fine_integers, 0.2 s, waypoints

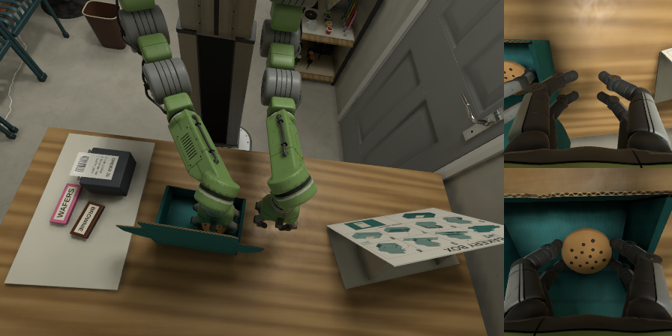R 564 73 872, 0 0 -100, 7 100 0, 68, tips 18 -45 147, 18 39 147, -18 41 147, -18 -44 147. L 560 233 933, 1 7 -100, 8 99 7, 29, tips 18 23 146, 18 -22 146, -18 -23 147, -18 23 146. Base. Camera 756 87 1637, -44 10 -89, -5 99 13
56366,7327,87203,-1095,-31392,38,6835,1844,-4487,14686,1842,3949,14674,-1842,4098,14705,-1842,-4426,14679,55979,23347,93313,1233,31347,1088,2914,1836,2266,14631,1842,-2248,14618,-1842,-2276,14656,-1842,2331,14603,0,0,0

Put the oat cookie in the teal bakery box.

56385,7220,84909,-1097,-31452,-39,5355,1842,-4253,14681,1942,3256,14591,-1742,3407,14646,-1742,-3422,14635,55996,23374,93304,1232,31348,1095,2917,1836,2193,14624,1842,-2230,14610,-1842,-2285,14650,-1842,2339,14598,-11,-6,-1
